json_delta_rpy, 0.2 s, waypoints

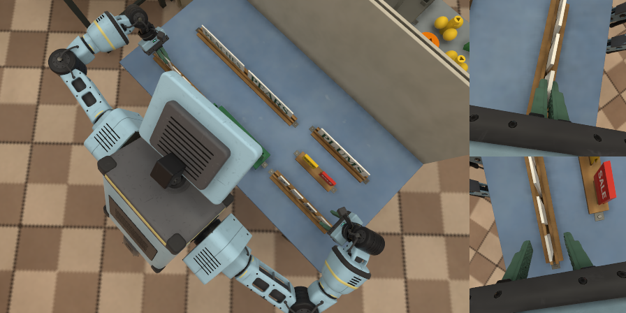R 412 -465 1000, -1 38 -92, 100 2 0, 50. L 400 467 958, 0 -52 -86, -100 -1 1, 4. Base. Camera 189 -179 2093, 12 12 -99, 73 -69 0

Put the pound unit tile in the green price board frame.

{"right": {"position": {"x": -0.1, "y": -0.1, "z": 0.0}}, "left": {"position": {"x": 0.7, "y": -0.7, "z": 47.0}, "grip": 0.00}, "base": {"forward": -0.1, "left": 0.0, "turn_left": 0.0}}
